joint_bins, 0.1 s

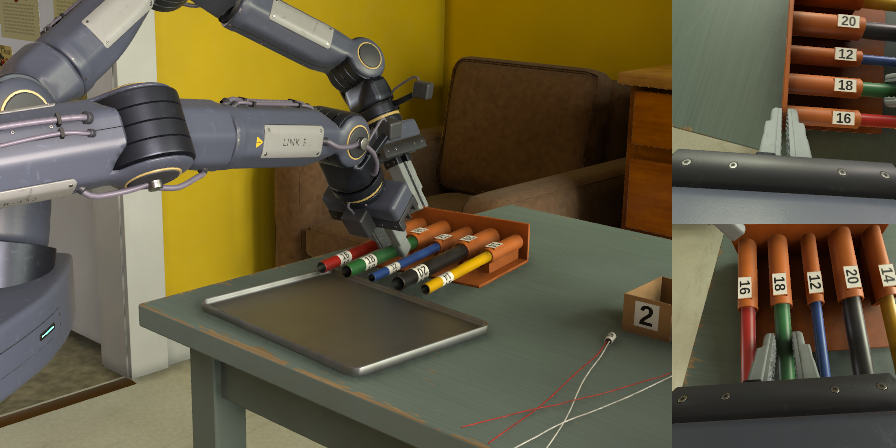R joints -41 99 45 25 -58 42 -5, 504 436 816, 25 59 -77, 92 -38 0, 17. L joints 58 42 19 65 2 50 -75, 514 582 840, 45 -19 -87, -39 -92 0, 5. Torso joints 456. Camera 737 -1011 1236, -20 94 -26, 98 21 0

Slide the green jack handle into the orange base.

128 128 128 128 128 127 127 1 129 128 129 128 129 128 127 1 128
